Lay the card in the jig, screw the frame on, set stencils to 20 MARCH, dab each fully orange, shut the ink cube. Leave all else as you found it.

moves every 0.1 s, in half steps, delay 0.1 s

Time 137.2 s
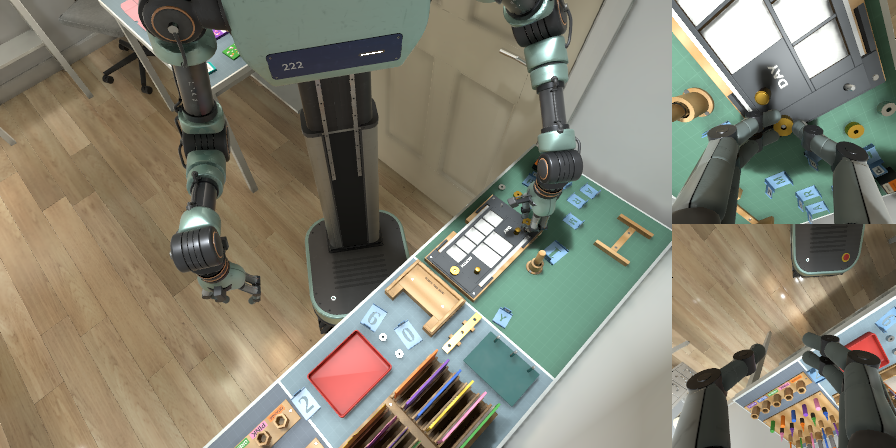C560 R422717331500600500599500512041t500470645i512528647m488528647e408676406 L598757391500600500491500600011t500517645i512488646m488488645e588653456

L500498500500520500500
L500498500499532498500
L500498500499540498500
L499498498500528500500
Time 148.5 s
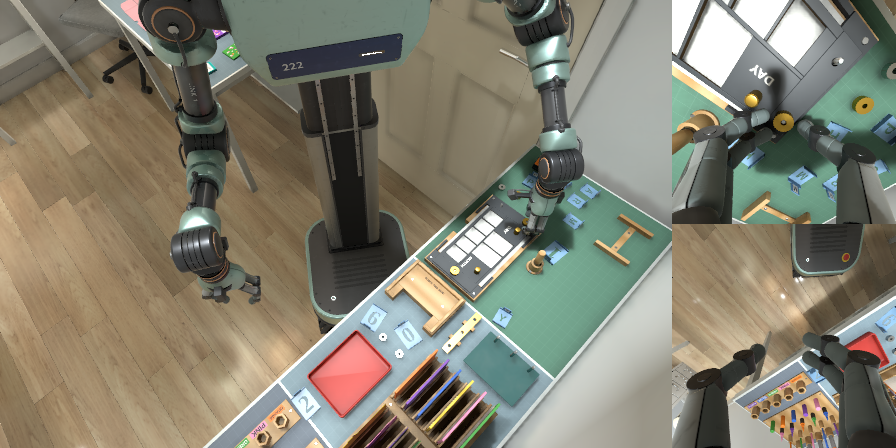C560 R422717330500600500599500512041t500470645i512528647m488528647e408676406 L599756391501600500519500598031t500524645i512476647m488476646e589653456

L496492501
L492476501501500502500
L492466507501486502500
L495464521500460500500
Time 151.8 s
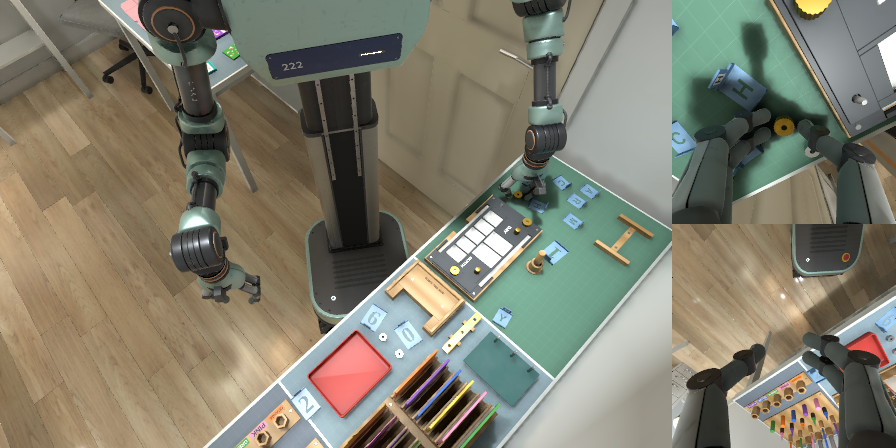C560 R422717331500600500599500512041t500470645i512528647m488528647e408676406 L599763417500600500400500493026t500522645i512478647m488479646e589644468

Lt500496500i500505500m500505500
Lt500496500i500505500m500505500
Lt500496500i500505500
Lt500501500i500505500m500501500
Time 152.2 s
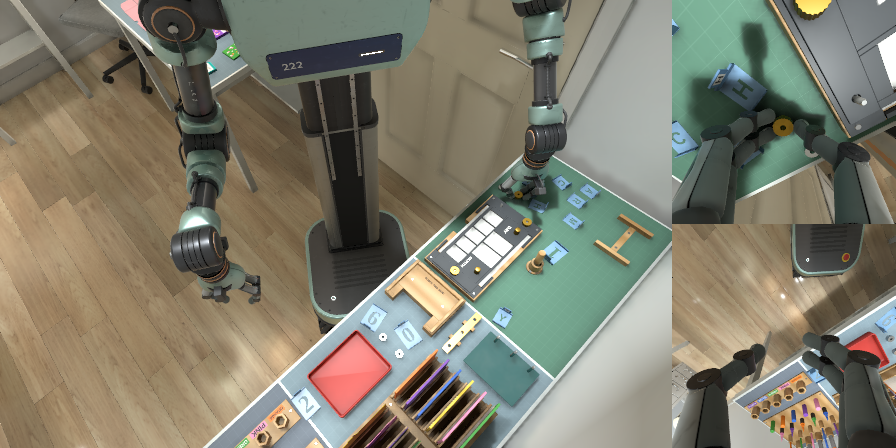C560 R422717331500600500599500512041t500470645i512528647m488528647e408676406 L599763417500600500400500493017t500518645i512484647m488484647e589644468

Lt500501500i500505500
Lt500497499i500502499m500503499
Lt500491497i500504498m500506498
Lt500486495i500507497m500509497
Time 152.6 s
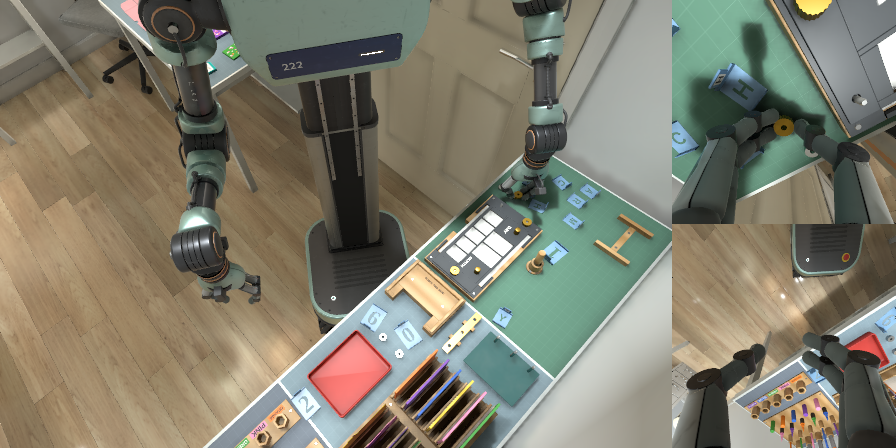C560 R422717331500600500599500512041t500470645i512528647m488528647e408676406 L599763417500600500400500493016t500519645i512486647m488485647e589644468

Lt500486495i500509497m500509497
L499494503m500510497
L499484503t500489496
L490472495500482500500i500510496m500510496
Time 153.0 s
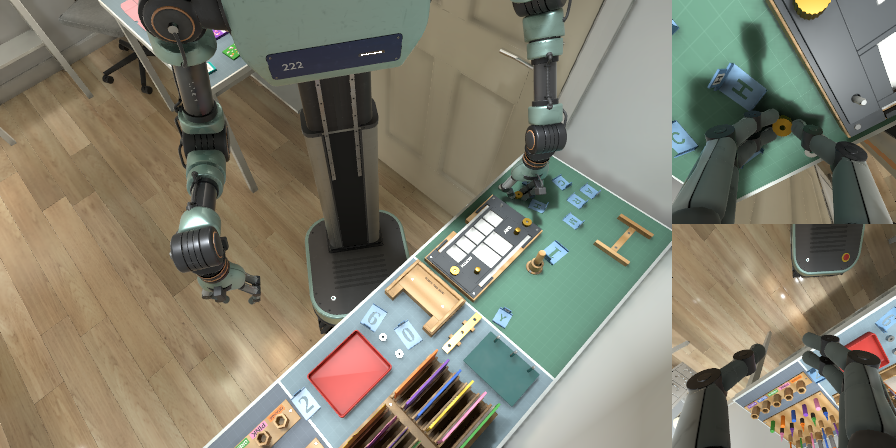C560 R422717331500600500599500512041t500470645i512528647m488528647e408676406 L599762417500600500400500493013t500516645i512486647m488485647e590643468

L473458484500450500500
L459450478500428500500
L455446473500420500500
L452446472500414500500
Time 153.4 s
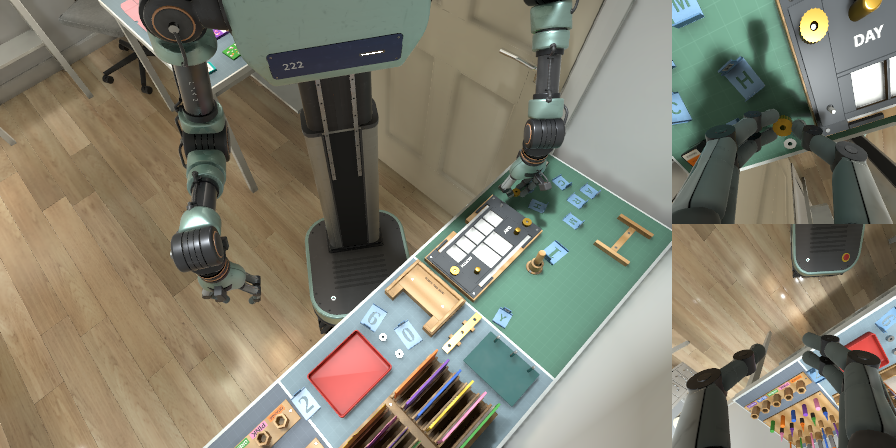C560 R422717331500600500599500512041t500470645i512528647m488528647e408676406 L593753413500600500411500455013t500516645i512487646m488486646e594637469

L453454474500414500500
L453470476500414500500
L464496481500434500500
L482528491498468501500
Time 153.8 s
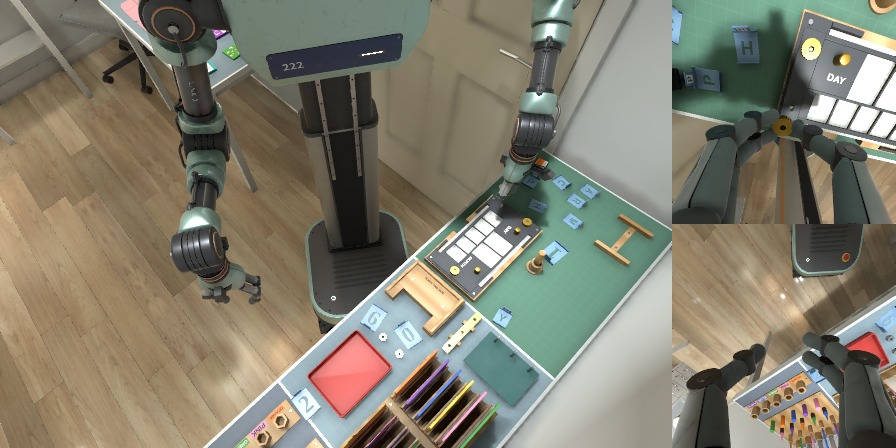C560 R422717330500600500599500512041t500470645i512528647m488528647e408676406 L583746408501600500453500412013t500516645i512487646m488486646e591640470

L496534499
L498518501
L500504500
hold
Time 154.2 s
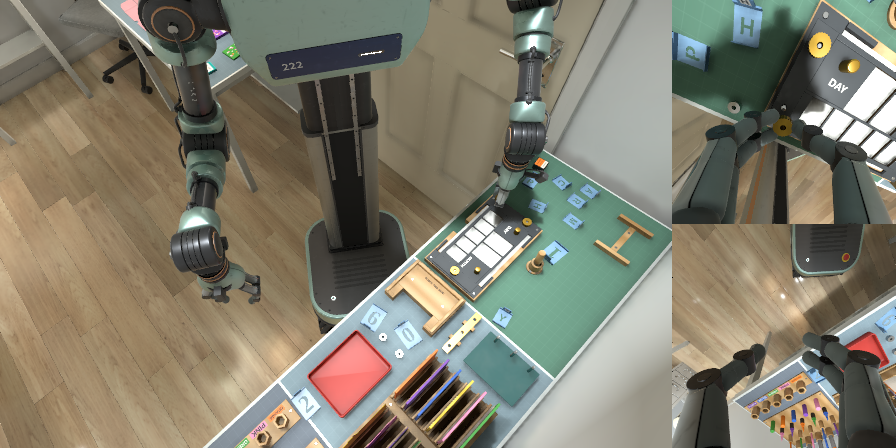C560 R422717331500600500599500512041t500470645i512528647m488528647e408676406 L582751407500600500461500408013t500516645i512487646m488486646e586645470

hold
hold
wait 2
L508504497
L515512495
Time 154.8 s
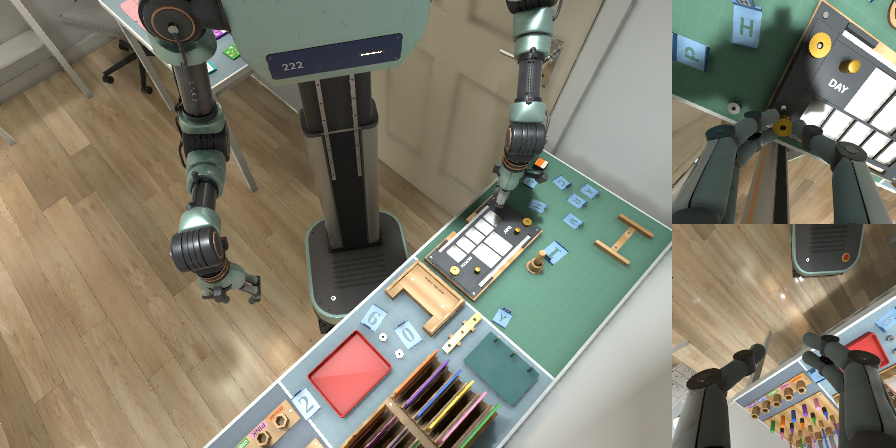C560 R422717331500600500599500512041t500470645i512528647m488528647e408676406 L582751407500600500460500408013t500516645i512487646m488486646e586645470

L513516494503500501500
L505518496
L500516500500500500500
L498512501
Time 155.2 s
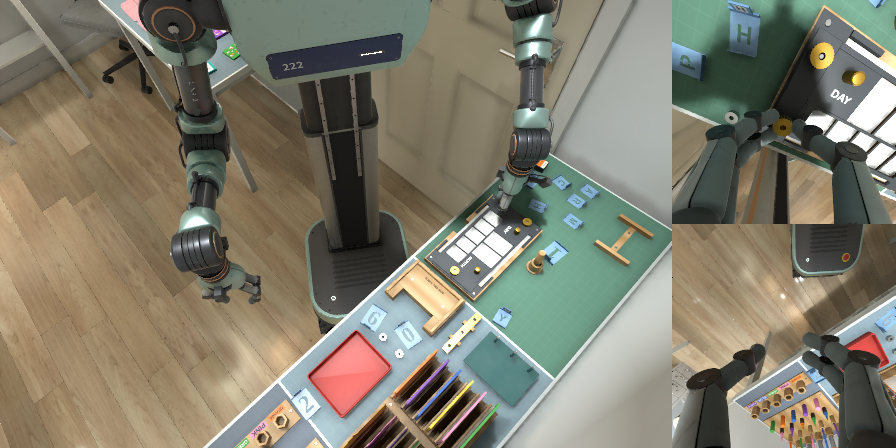C560 R422717330500600500599500512041t500470645i512528647m488528647e408676406 L585755406500600501460500408013t500516645i512487646m488486646e584648468

hold
L498500501
hold
hold
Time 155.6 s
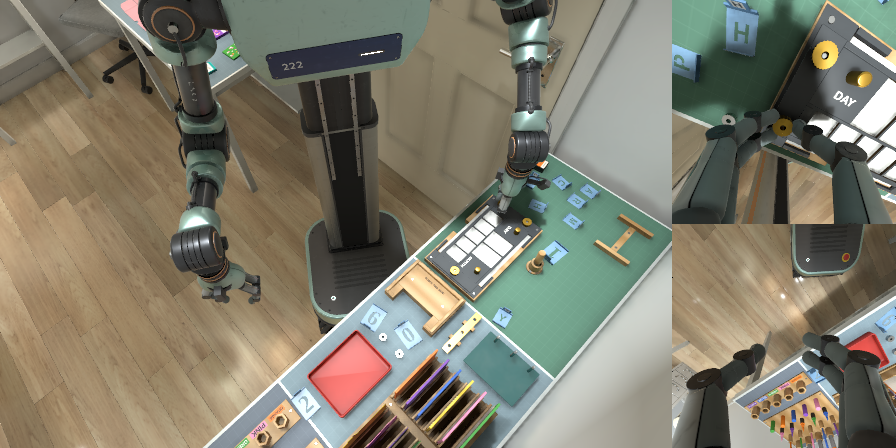C560 R422717331500600500599500512041t500470645i512528647m488528647e408676406 L585756406500600500460500408013t500516645i512487646m488486646e583649468

L498500501500544500500
L498500501500590500500
L498500501500608500500
L499500503500606500500
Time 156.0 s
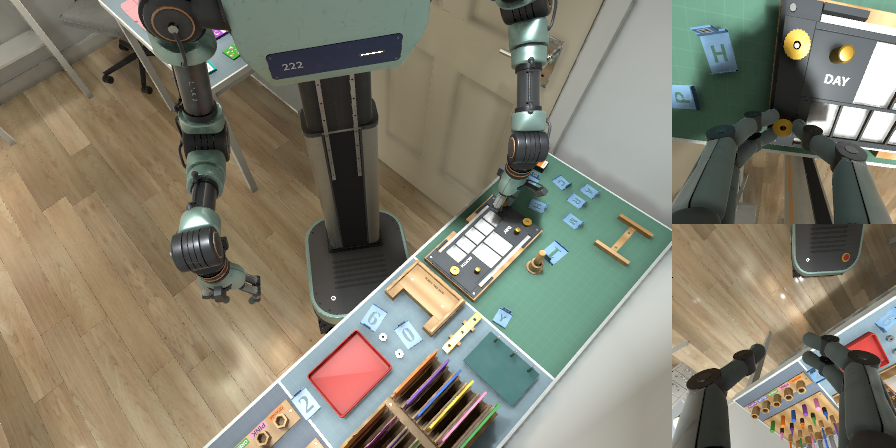C560 R422717331500600500599500512041t500470645i512528647m488528647e408676406 L585756406500600501420500440013t500516645i512487646m488486646e583649468

L499500503500608500500
L500500500500608500500
L500500500500610500500
L500500500501608502500
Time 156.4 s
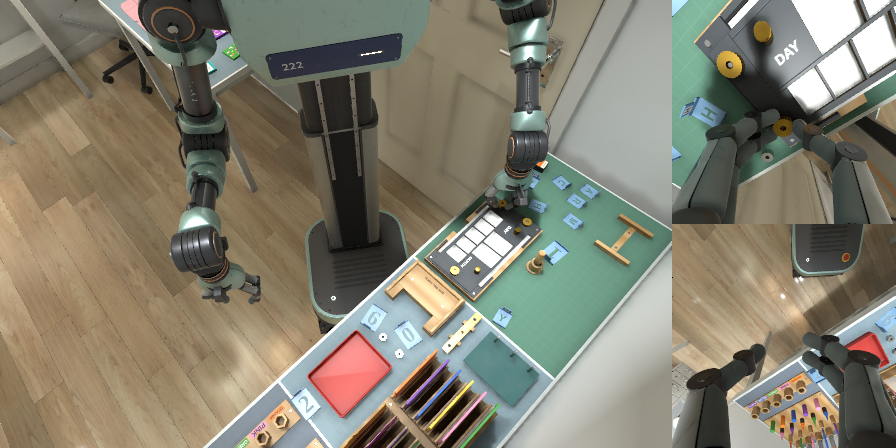C560 R422717331500600500599500512041t500470645i512528647m488528647e408676406 L584756406500600500402500518013t500517645i512487646m488486646e583649468

L500498500501606502500
L500498500498610501500
L500500500498610501500t500488495i500508497
L500500500500608500500
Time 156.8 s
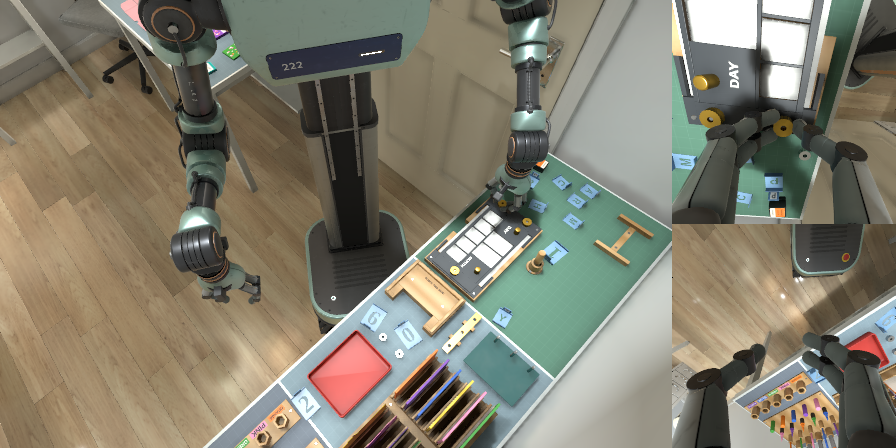C560 R422717331500600500599500512041t500470645i512528647m488528647e408676406 L585756406500600500444500583013t500517645i512487646m488486646e583649468

L500498500500608500500
L499498498500608500500
L499500498500608500500
L499500498500608500500
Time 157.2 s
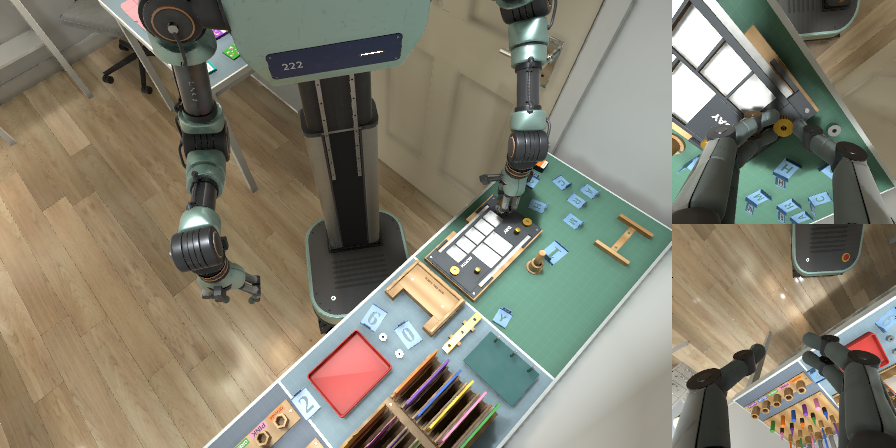C560 R422717331500600500599500512041t500470645i512528647m488528647e408676406 L585756406500600500522500598013t500517645i512487646m488486646e583649468

L499498498500608500500
L499498498500608500500
L499498498500608500500
L499498498500608500500
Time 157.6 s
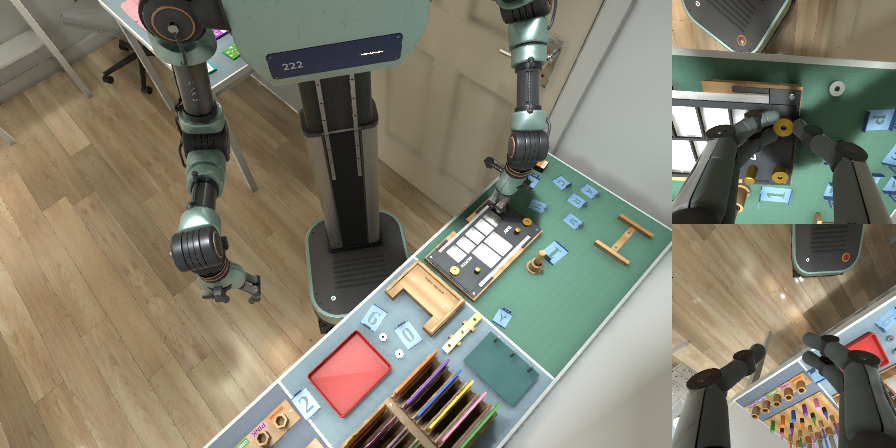C560 R422717331500600500599500512041t500470645i512528647m488528647e408676406 L585756406500600500586500551013t500517645i512487646m488486646e583649468

L497498499500608500500
L497498499500608500500
L497498499501608502500
L497498499501610502500
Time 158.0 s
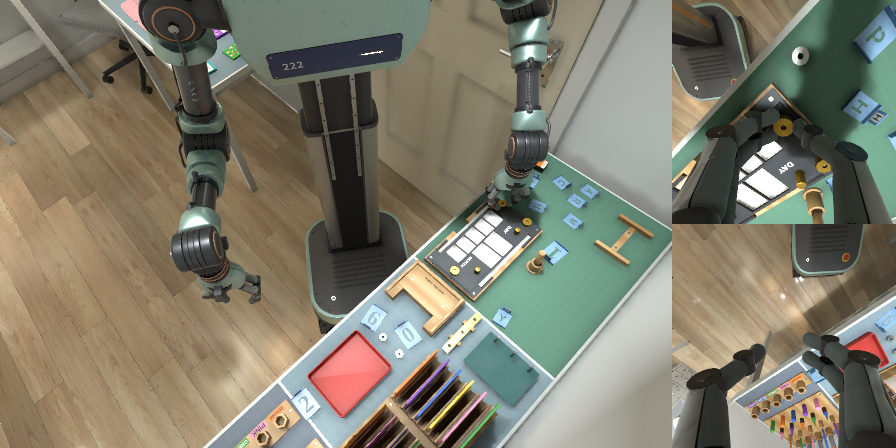C560 R422717331500600500599500512041t500470645i512528647m488528647e408676406 L585756406500600501596500473013t500517645i512487646m488486646e583649468

L497498499498608501500
L497498499498608501500
L497498499500610500500
L497498499500602500500
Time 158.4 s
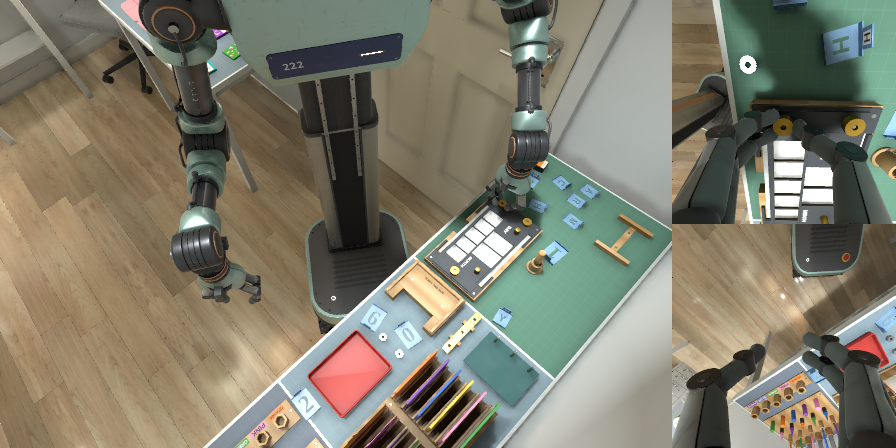C560 R422717331500600500599500512041t500470645i512528647m488528647e408676406 L585756406500600500547500412013t500517645i512487646m488486646e583649468

L498498501500564500500
L498498501500522500500
L498498501500504500500
hold
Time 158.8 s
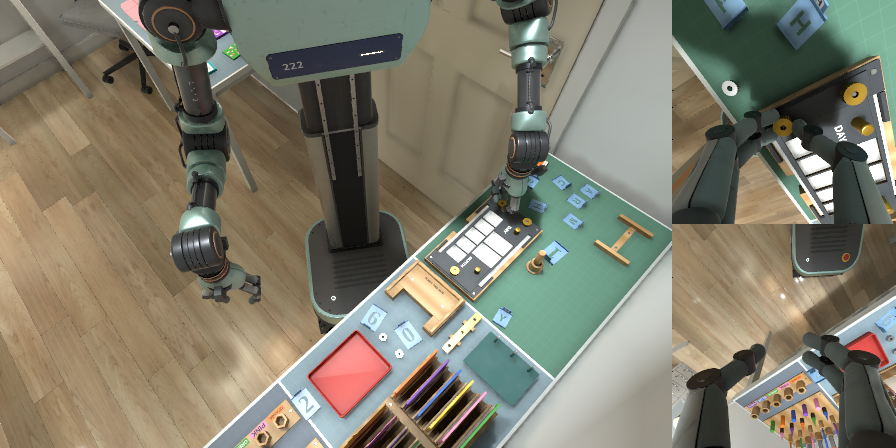C560 R422717331500600500599500512041t500470645i512528647m488528647e408676406 L585756406500600500520500402013t500517645i512487646m488486646e583649468

Lt500491496i500506498m500506498
L497492503t500497499i500502499m500502499
L497488503500492500500t500501500i500499500m500499500
L497488503500454500500t500502500i500498500m500498500
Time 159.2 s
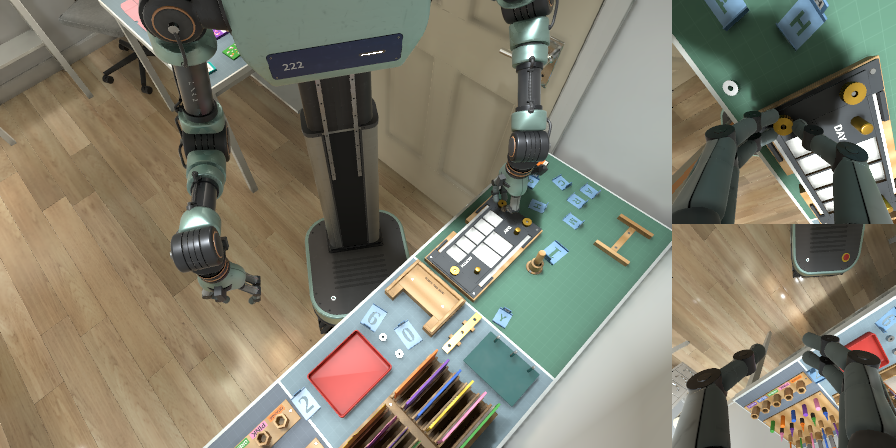C560 R422717331500600500599500512041t500470645i512528647m488528647e408676406 L585755406500600500523500403015t500518645i512486646m488485646e584648468

L497492503500414500500t500503500i500497500m500497500
L499498503500394500500i500497500m500497500
L501500502500390500500
L501498502500388500500i500497500m500498500
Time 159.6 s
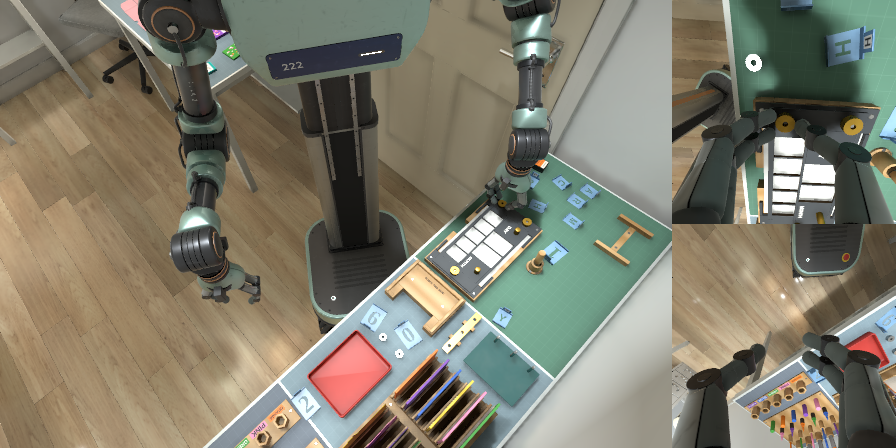C560 R422717331500600500599500512041t500470645i512528647m488528647e408676406 L584755406500600500581500441021t500521645i512483646m488483646e585647469

L501498502500388500500m500498500
L498500501502392499500i500498500
L498500501502388499500m500498500
L498498501499386498500i500499500
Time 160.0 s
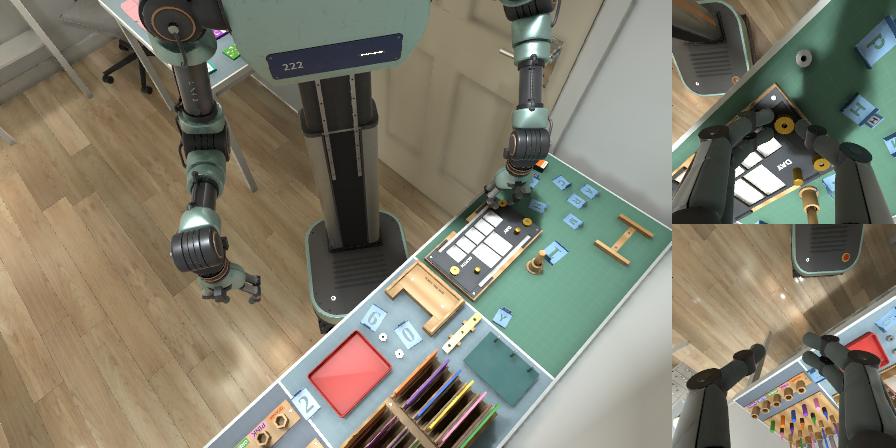C560 R422717331500600500599500512041t500470645i512528647m488528647e408676406 L584755406500600501598500520023t500521645i512481646m488481646e584647469

L500498500499388498500
L498498501500388500500
L498498501500392500500
L501498502500390500500
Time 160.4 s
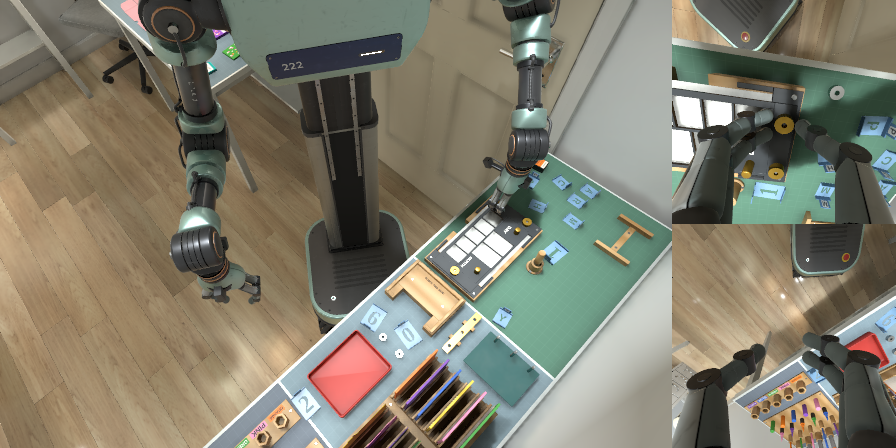C560 R422717331500600500599500512041t500470645i512528647m488528647e408676406 L584755406500600500552500586024t500521645i512480646m488480646e584647469

L501498502500390500500
L499498503500390500500
L498500501500390500500
L498500501500390500500
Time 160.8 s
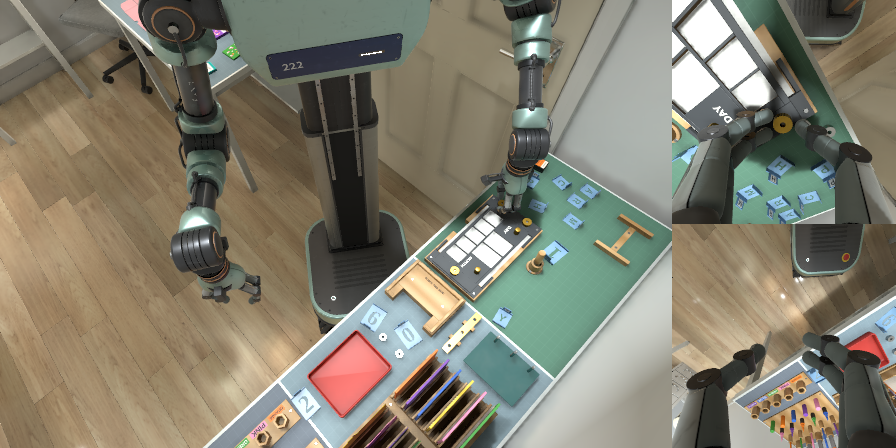C560 R422717331500600500599500512041t500470645i512528647m488528647e408676406 L585755406500600500471500596024t500521645i512480647m488480646e585647469

L498498501500392500500
L500498500499390498500
L500498500499390498500
L498498501500390500500
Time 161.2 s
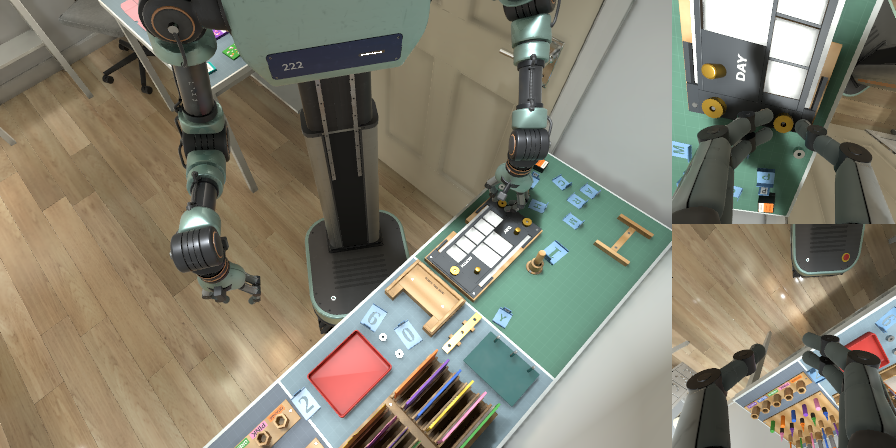C560 R422717331500600500599500512041t500470645i512528647m488528647e408676406 L585755406500600500410500544024t500521645i512480647m488480646e584647469

L499498503500390500500
L499498503500390500500
L498498501500390500500
L500500500500388500500
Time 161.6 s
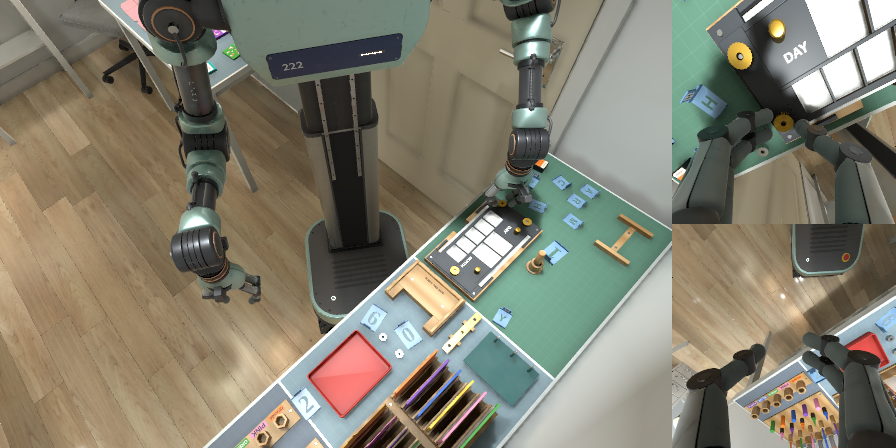C560 R422717331500600500599500512041t500470645i512528647m488528647e408676406 L584755406500600500407500464024t500521645i512480647m488480646e585647469

L500500500500390500500
L498498501500388500500
L498498501500398500500
L499498503500434500500
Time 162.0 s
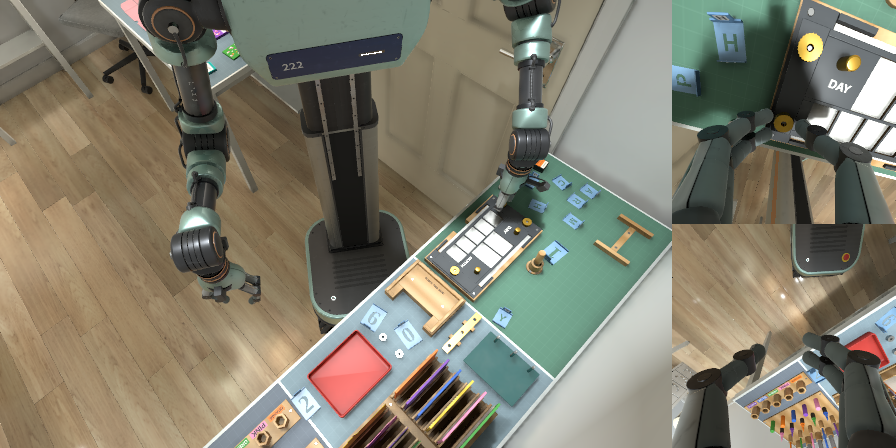C560 R422717331500600500599500512041t500470645i512528647m488528647e408676406 L584755406499600500460500408024t500521645i512480647m488480646e585647469

hold
hold
hold
L500504500501500497500t500495500i500505500m500504500
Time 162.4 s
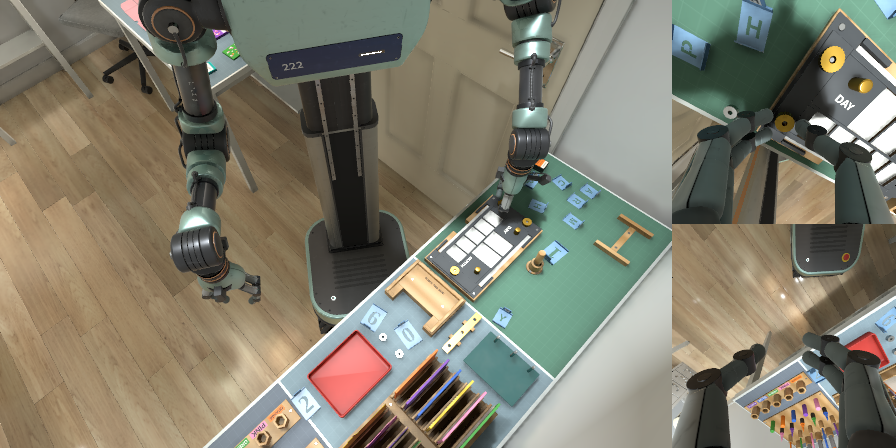C560 R422717331500600500599500512041t500470645i512528647m488528647e408676406 L584755406499600500471500404024t500521645i512480647m488480646e585647469

L500508500
L498508501t500495500i500505500
L499504503500508500500t500501500i500505500m500504500
L501500502500546500500i500505500m500504501
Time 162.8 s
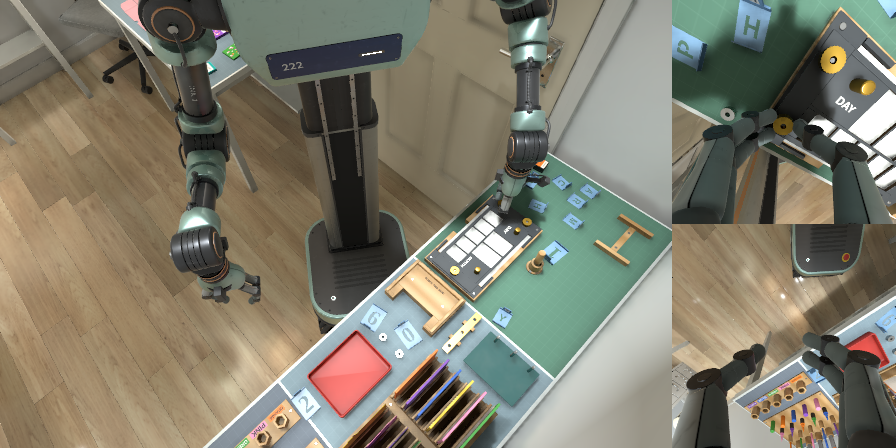C560 R422717330500600500599500512041t500470645i512528647m488528647e408676406 L584756406500600500469500405016t500518646i512484647m488484646e583649468

L501500504500588500500i500500499
L499498503500606500500i500499499m500505500
L498498501500610500500t500498499i500501499m500501499
L498498501500612500500t500494498i500505499m500503498
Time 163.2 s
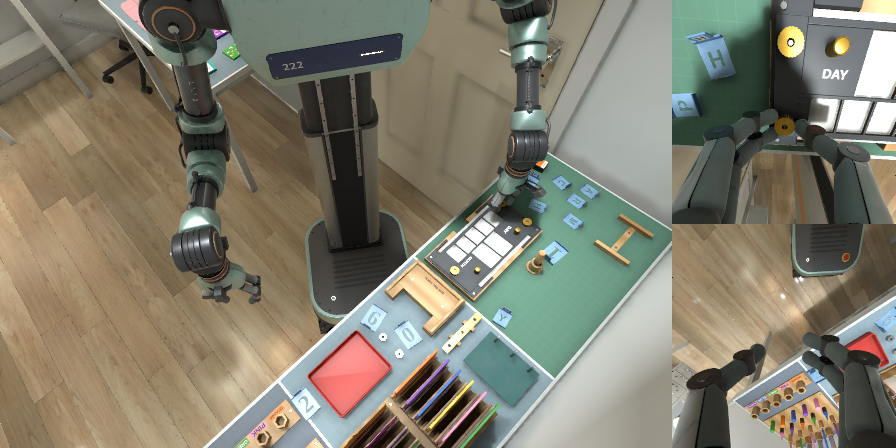C560 R422717331500600500599500512041t500470645i512528647m488528647e408676406 L585756406501600500414501448016t500520646i512485646m488487647e583649469

L498498501501612502500t500490497i500509498m500505498
L500498500501612502500t500488496i500510497m500507497
L500498500500612500500t500491497i500509497m500506498
L498498501500610500500t500493497i500508497m500504498
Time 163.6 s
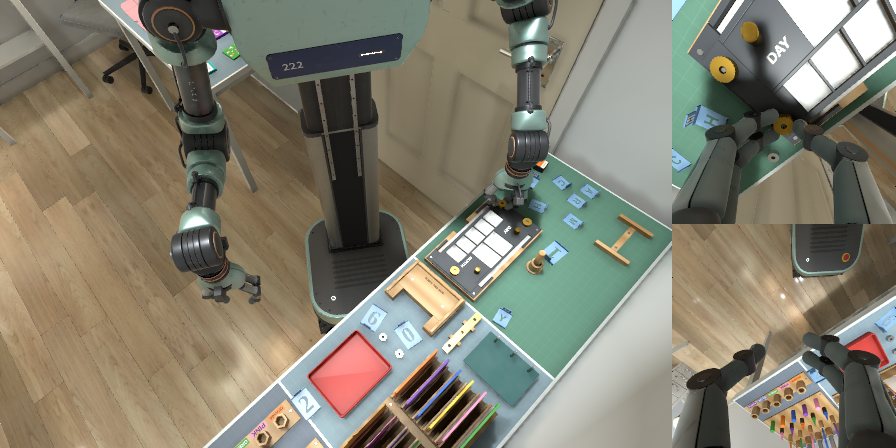C560 R422717331500600500599500512041t500470645i512528647m488528647e408676406 L585756406500600500404500530013t500518645i512486646m488488646e583649469

L497498499500610500500t500492497m500505498
L497498499500612500500t500493498i500507498m500504499
L498498501500612500500t500492497i500508497
L498498501501612502500t500491497i500509497m500506498
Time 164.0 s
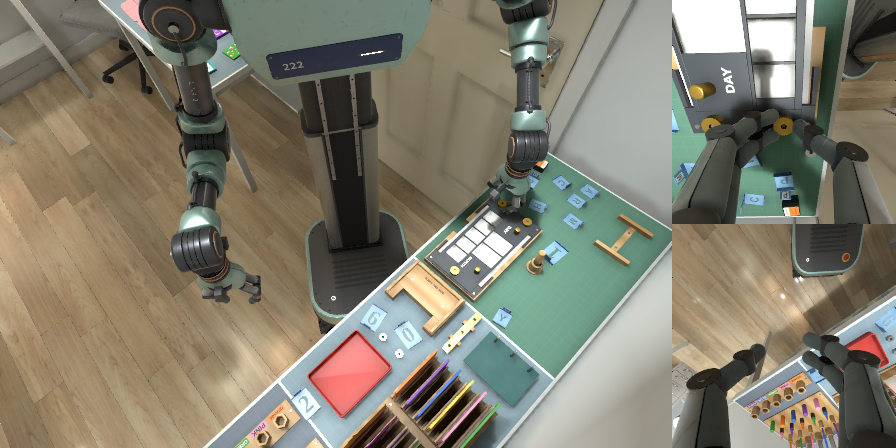C560 R422717331500600500599500512041t500470645i512528647m488528647e408676406 L585756406501600500456500590013t500518645i512486647m488488646e583649469

L498498501501612502500t500490496i500510496
L496498501500610500500
L496498501500612500500
L496498501500610500500
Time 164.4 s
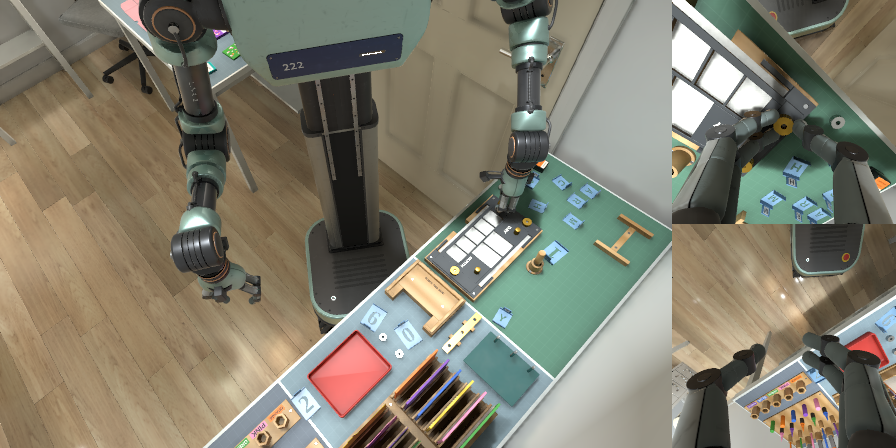C560 R422717330500600500599500512041t500470645i512528647m488528647e408676406 L585756406500600500536500593013t500517645i512487646m488488646e583649468

L496498501500612500500
L497498503500612500500
L497498503500608500500
L497498503502578499500
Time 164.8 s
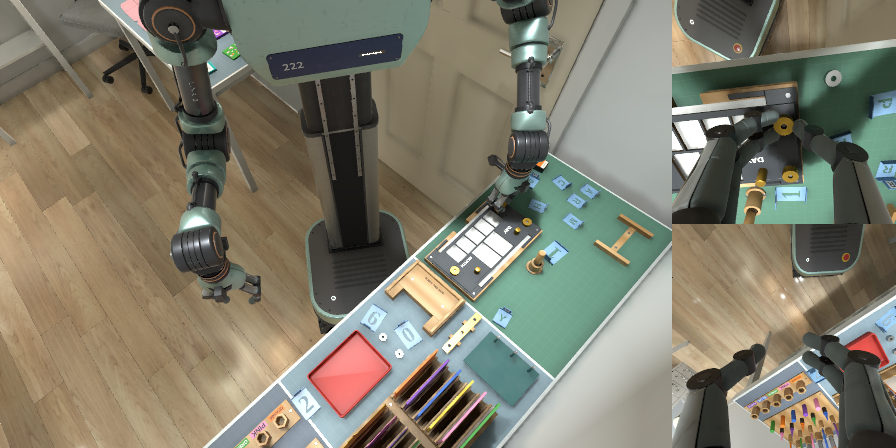C560 R422717330500600500599500512041t500470645i512528647m488528647e408676406 L585756406500600500593500538013t500518645i512487646m488488646e583649468

L497498503502554499500
L497498503500540500500
L499498504500538500500
L499498504500536500500
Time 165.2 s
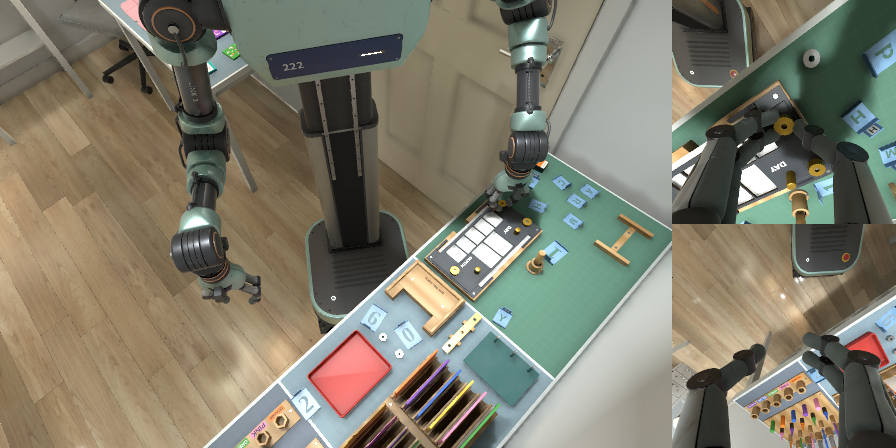C560 R422717330500600500599500512041t500470645i512528647m488528647e408676406 L585756406500600500600500503013t500518645i512487646m488489646e583649468

L499498504500540500500
L499498504500566500500
L499498504502594499500
L499498504502608499500
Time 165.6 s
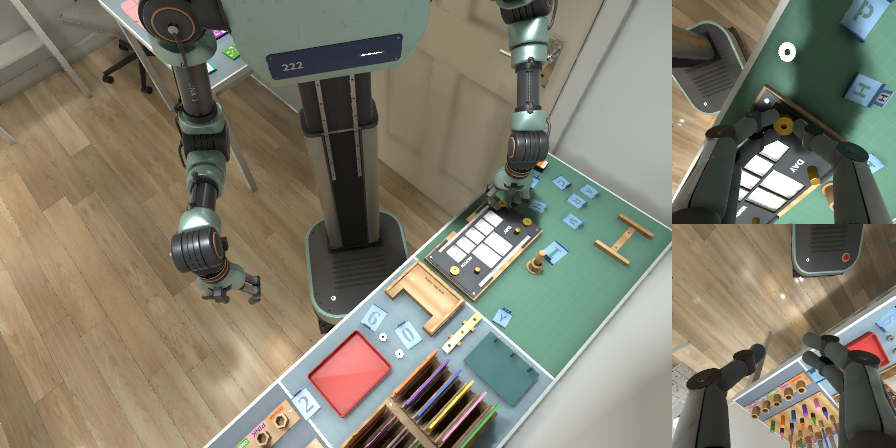C560 R422717330500600500599500512041t500470645i512528647m488528647e408676406 L585756406500600500589500455013t500518645i512487646m488489646e583649468

L499498504500610500500
L499498504500612500500
L501498502500604500500
L501498502500564500500
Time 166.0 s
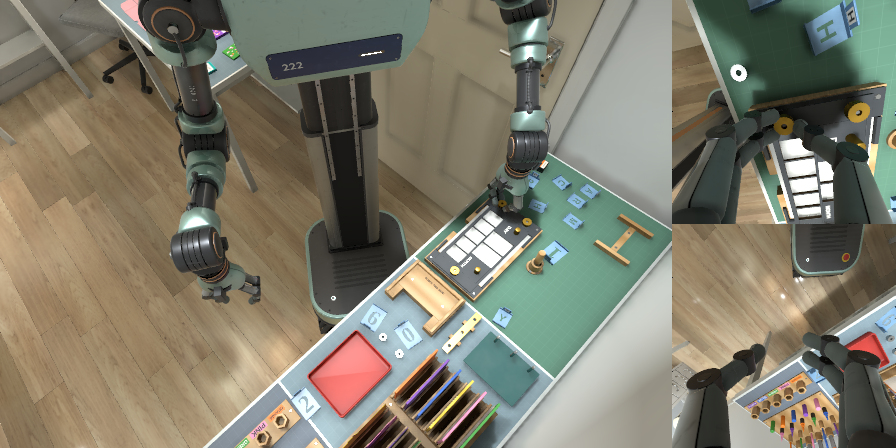C560 R422717330500600500599500512041t500470645i512528647m488528647e408676406 L584756406500600500531500405013t500518645i512487646m488489646e583649468

hold
hold
hold
L501492502t500495498i500505498m500502499
L501488502500492500500t500501500i500501500m500501500
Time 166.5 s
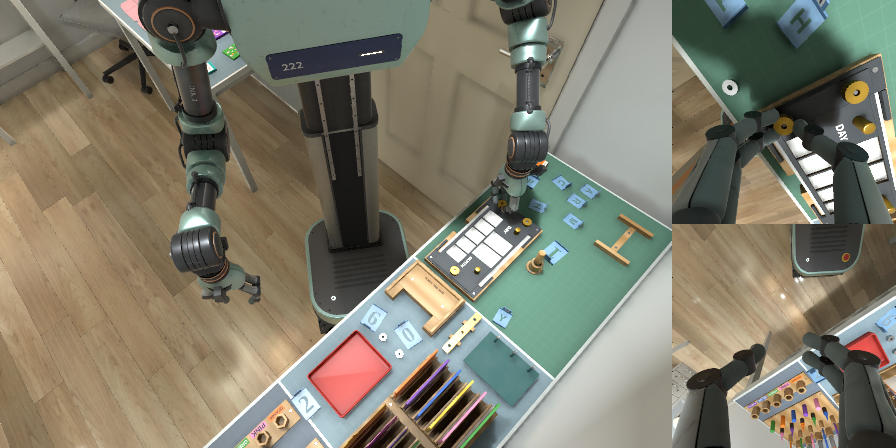C560 R422717330500600500599500512041t500470645i512528647m488528647e408676406 L584756406500600500520500402013t500518645i512487646m488489646e583649469

L501490502500454500500t500501500i500498500m500499500
L501492502499412498500t500502500i500497500m500497500
L498496501499392498500t500503500i500496500m500497500
L498498501500390500500
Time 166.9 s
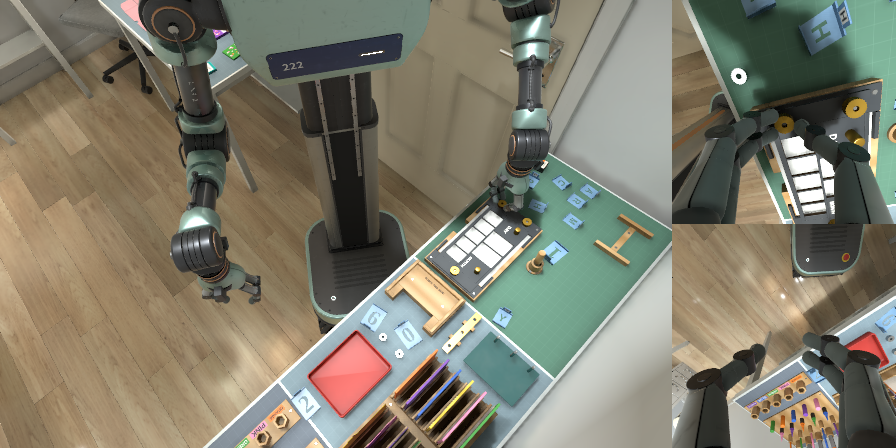C560 R422717331500600500599500512041t500470645i512528647m488528647e408676406 L585755406501600500560500420017t500520645i512485646m488486647e584648469

L500498500500390500500t500500499i500496500m500496500
L500498500500390500500t500499500m500496500
L498500501500388500500m500496500
L498500501500388500500
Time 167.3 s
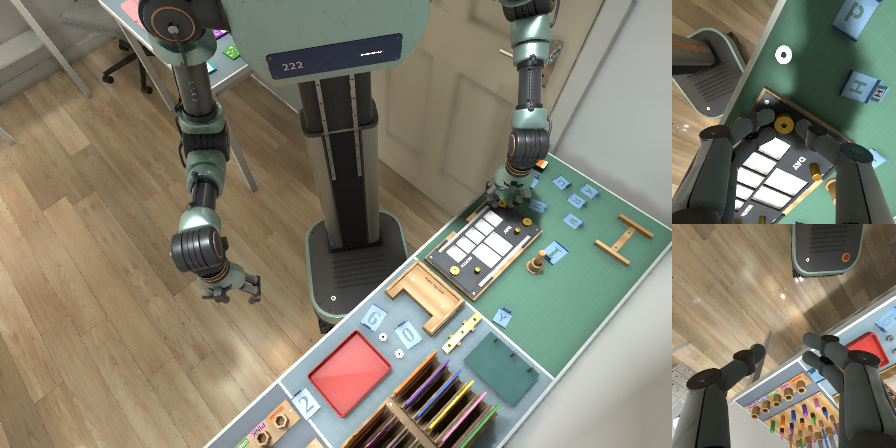C560 R422717331500600500599500512041t500470645i512528647m488528647e408676406 L585755406500600500599500489022t500521645i512481646m488482647e584648469

L498498501500390500500i500499500
L500498500499388498500
L501498502499390498500
L499498503500388500500
